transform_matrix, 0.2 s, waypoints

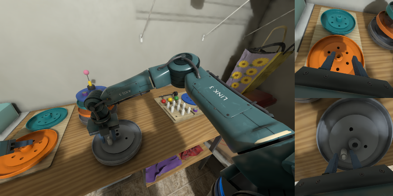R 437 28 65, 0 0 -100, 0 -100 0, 36. L 539 375 79, 69 -14 -71, -20 -98 0, 52. Base. Camera 112 -33 464, 78 -31 -54, -37 -93 0
right matrix: 1.000 0.001 0.003 0.437 0.001 -1.000 0.004 0.028 0.003 -0.004 -1.000 0.065; gripper: 0.036
left matrix: 0.691 -0.200 0.694 0.539 -0.139 -0.980 -0.143 0.375 0.709 0.002 -0.705 0.079; gripper: 0.052
base: 0.000 0.000 0.000

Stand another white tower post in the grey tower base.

right matrix: 1.000 0.002 0.002 0.437 0.002 -1.000 0.004 0.028 0.002 -0.004 -1.000 0.076
left matrix: 0.691 -0.200 0.695 0.539 -0.139 -0.980 -0.143 0.375 0.709 0.002 -0.705 0.079
